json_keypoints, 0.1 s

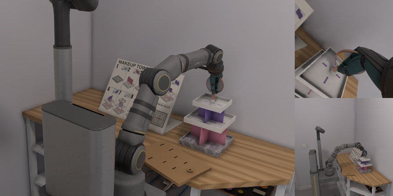R 611 -46 254, 3 1 -100, 100 2 3, 3, tips 12 28 104, 18 44 106, 3 45 105. Base. Camera -726 -580 736, 78 51 -36, 57 -82 6
{"arm": {"points": [607.9, -46.7, 374.2, 599.3, -45.8, 253.9, 622.7, -45.4, 254.5], "thumb": [12.0, 28.5, 104.4], "index": [18.3, 44.2, 105.6], "middle": [3.0, 44.7, 105.3]}, "base": [0.0, 0.0, 0.000]}

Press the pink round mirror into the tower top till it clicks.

{"arm": {"points": [608.8, -46.7, 347.7, 600.1, -45.7, 227.7, 620.1, -45.4, 227.9], "thumb": [13.1, 31.9, 103.4], "index": [17.3, 42.3, 104.6], "middle": [3.3, 42.3, 104.5]}, "base": [0.1, -0.1, 0.000]}
